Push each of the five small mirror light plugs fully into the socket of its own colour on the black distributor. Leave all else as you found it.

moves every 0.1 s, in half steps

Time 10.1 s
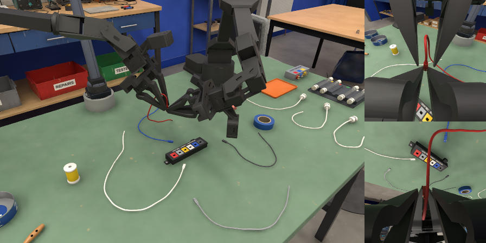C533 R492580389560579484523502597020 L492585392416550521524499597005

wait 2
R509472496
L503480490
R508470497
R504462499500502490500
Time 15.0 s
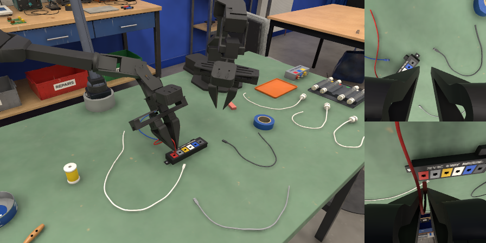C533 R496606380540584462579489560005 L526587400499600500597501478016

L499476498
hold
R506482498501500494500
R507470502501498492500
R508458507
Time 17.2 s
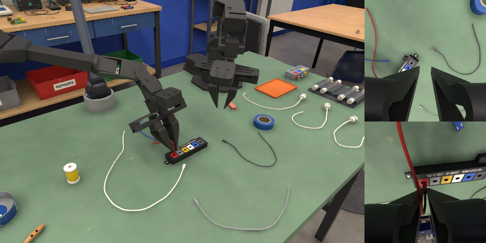C533 R496608381540584464579489561005 L527587400500600500597500476016

R505482484
R505482484499500498500
R506482485
hold
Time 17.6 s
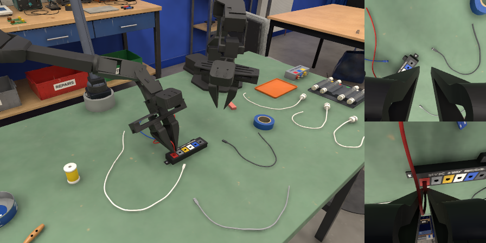C533 R496609380539584464579489561005 L527587400500600500597500476016

hold
R502486493498502497500
R500490500493502498500
R502490503489502496500
R504488505485500496500
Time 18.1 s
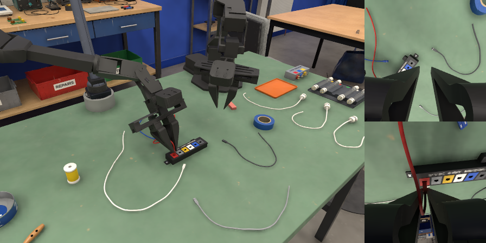C533 R496609380540583462579491561005 L527587400500600500597500476016

R503490508483500498500
R503494508484500499500
R502496509
R499500508493500500500
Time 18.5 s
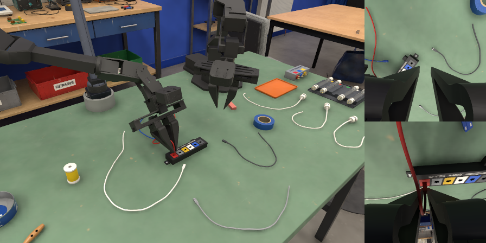C533 R495609381539580455579496561005 L527587400500600500597500476016

R496506508
R495514506500500503500
R491522504501502504500
R488530501502504506500
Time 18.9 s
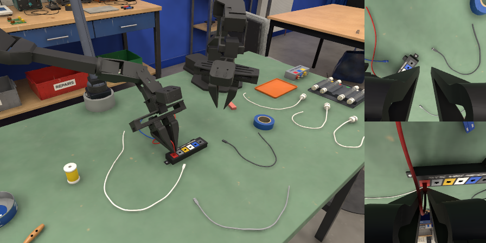C533 R495610381539579453579497562005 L527587400500600500597500476016

R488530501503504508500
R488526501
R495504506502502503500
R500484510500500497500
R501480512500498497500
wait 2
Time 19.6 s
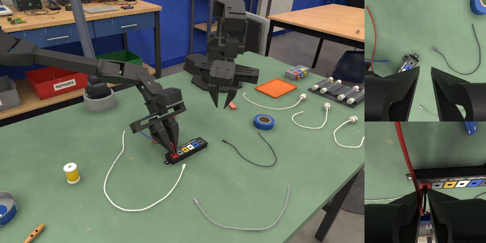C533 R495611381539579453579497561005 L527587400500600500597500476016

R501480512500498497510
R501480512500498497508
hold
hold
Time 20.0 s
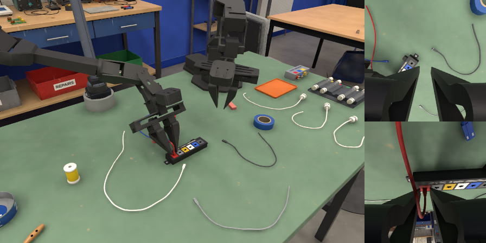C533 R495611381539580453579498561013 L527587400500600500597500476016

R505474506501500494500
R512454503500500490500
R518436501502500486500
R521430502501500484500
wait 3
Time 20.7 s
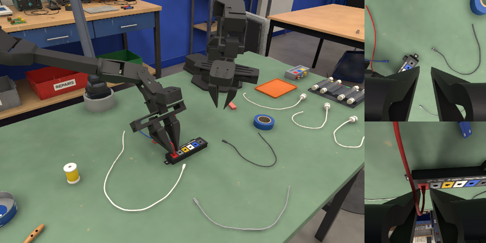C533 R496610381539579453579497561013 L527587400500600500597500476016

R509440506502500489500
R501440512
R494428522503500490500
R485418531502498493500
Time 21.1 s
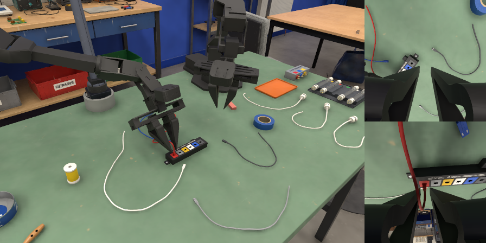C533 R494608382539579453579497561013 L527587400500600500597500476016

R476410538503488498500
R467408537504474505500
R458420524508454514500
R450436507511436522500 L495478496
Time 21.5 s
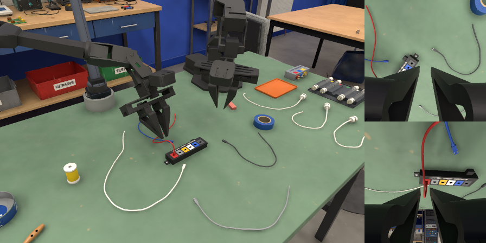C533 R489602387539583459571501570013 L527587400500600500597500476016

R444450495514424519500 L487480482
R441458484516420515500 L474484462496500501500
R441456481515420504500 L450490430
R445452486514422495500 L427500405
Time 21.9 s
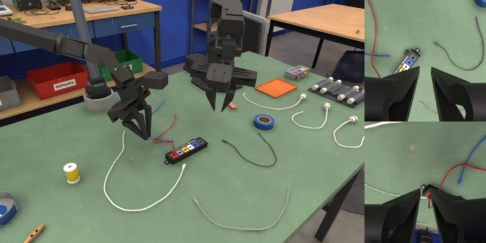C533 R479601386539591483531504595013 L524587396500600500597500476016

R449446488509428486500 L402518391
R453444487506438481500 L387532387
R466446488503456480500 L386542400
R477452489501472482500 L400544419
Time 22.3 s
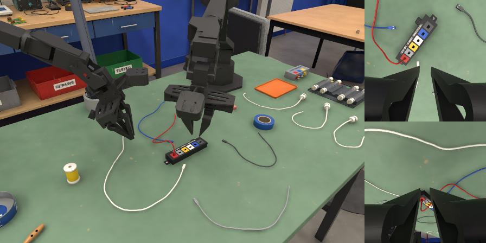C533 R470597384545589503491501600013 L507595379500600500597500476016

L428546446
R498464497 L457546469496500501500
L477534482
L488518487
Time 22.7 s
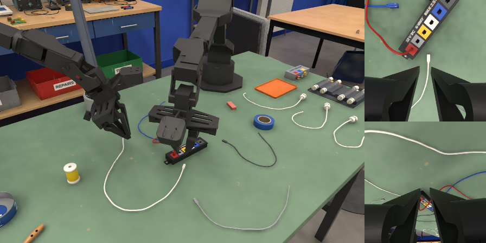C533 R469597384547588506487501599013 L501605374500600501597500476016

L493502490
hold
hold
hold
L502482496496498501500
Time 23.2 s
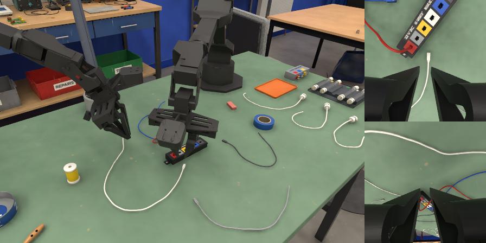C533 R469597384547588506487501599013 L501606374500600500597500476016

L508476494492494503500
L513488498492492503500
L517500500492490503500
L518512501494492502500
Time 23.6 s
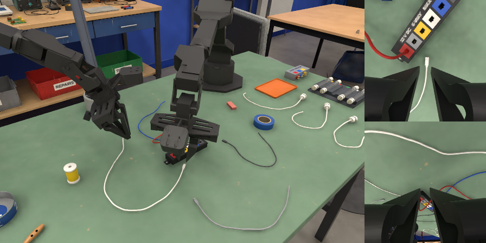C533 R469597384547588506487501599013 L502610375500600500598500479016

L513518500496492501500
L509510498
L505502496
L504496495498498501500
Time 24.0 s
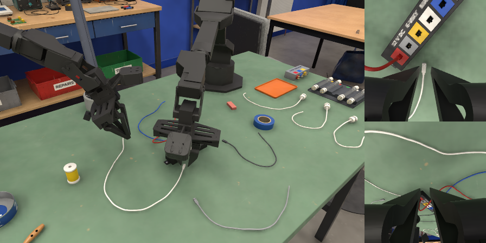C533 R469597384547588506487501599013 L503614375500600500598500481016

hold
hold
hold
L494472489492502503500
L489466488488504504500
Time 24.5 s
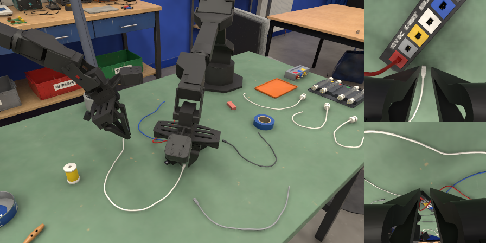C533 R469597384547588506487501599013 L503615376500600501598500481016

L487480490491506504500
L489494496495504504500
L489496498497504502500
L490500500
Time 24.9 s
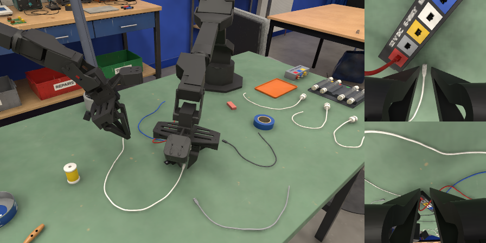C533 R469597384547588506487501599013 L502616375499600499598500480016

hold
hold
L493498500498502501484
hold
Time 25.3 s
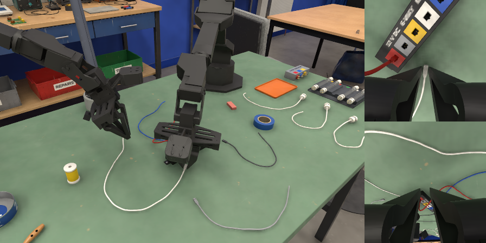C533 R469597384547588506487501599013 L503616375500600499598500480010

hold
L482498503
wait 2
R521478505 L487468490492502503500
R538492511501500494500 L493442478486502505500
R562506519 L501428474484504505500
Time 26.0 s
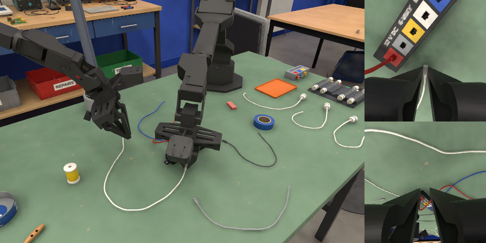C533 R470597384547588506487501599013 L504616375500600499598500480005

R577518527 L511418474481510504500
R572514526501498494500 L531404477476516505500
R558506522 L551398485475524503500
R540494513 L572410499476530501500
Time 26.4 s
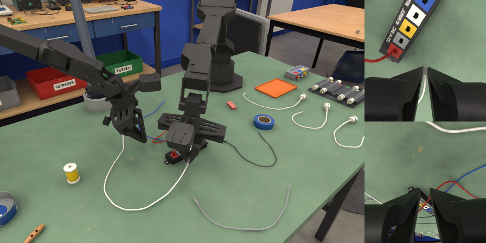C533 R479603387546588506486500599013 L506609373498600493596500471005

L581426515480536500500
R519480506 L583452531486538498500
L578476544492536496500
L569494553498530494500
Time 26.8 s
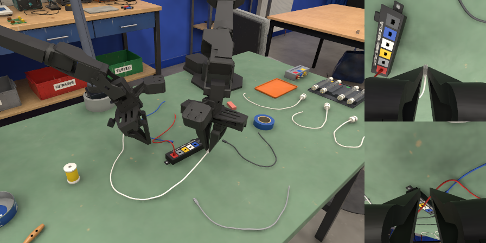C533 R481604387547588506486500599013 L518604378498599488587496451005

L559506556502526496500
L549510553505522496500
L539514546503518498500
L527518537504512499500
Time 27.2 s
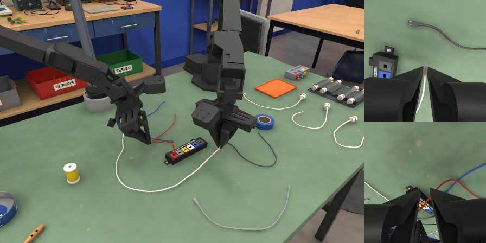C533 R481604387547588506486500599013 L527610388499600494579497439005

L517522530506508498500
L510514520504504499500
L507510512503502500500
L506506505
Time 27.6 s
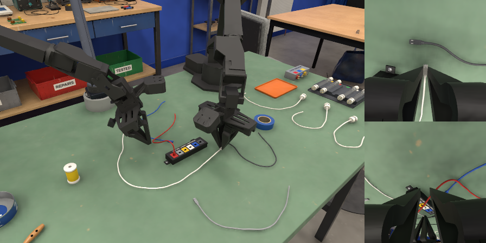C533 R481604387547588506486500599013 L528615392500600498577499436005

L505502504500500500500
L506498501
L504496499
hold
hold
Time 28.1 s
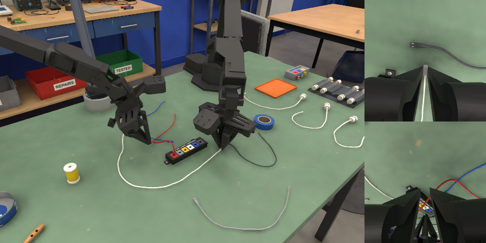C533 R481604387547588506486500599013 L528616393499600499576500436005

L505494496500498500511
hold
hold
hold
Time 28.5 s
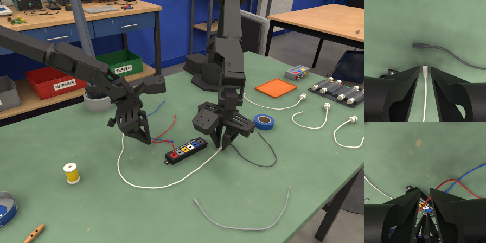C533 R481604387547588506486500599013 L528616393499600500576501435016

hold
hold
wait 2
L503474488493500500500
L498454481491500502500
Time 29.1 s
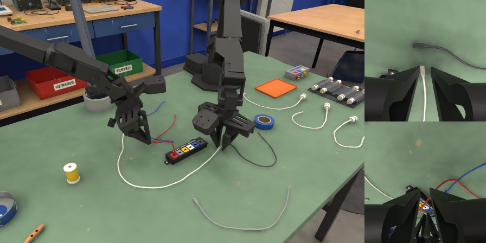C533 R481604387547588506486500599013 L528616393499600500576501435016

L495434479490500500500
L491414474490500500500
L490404463495502496500
L487406452503504490500
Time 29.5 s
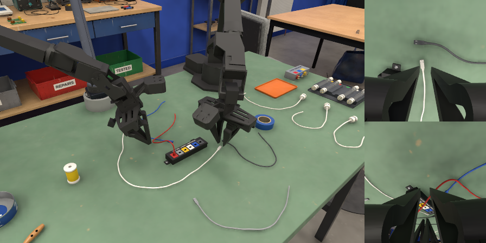C533 R481604387547588506486500599013 L528610392500600501577501436016

L483418440515504479500
L482444439529502469500
L481476457543496458500
L483500480553492453500
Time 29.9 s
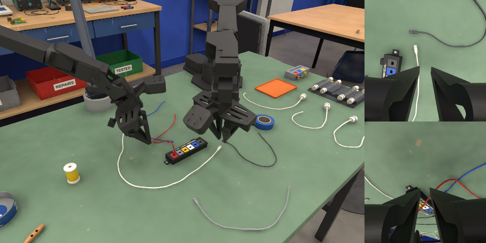C533 R481604388547588506486500599013 L526602384514598516576500435016

L485520506554490452500
L487530522549490456500
L488522524537490465500
L492510519523494478500
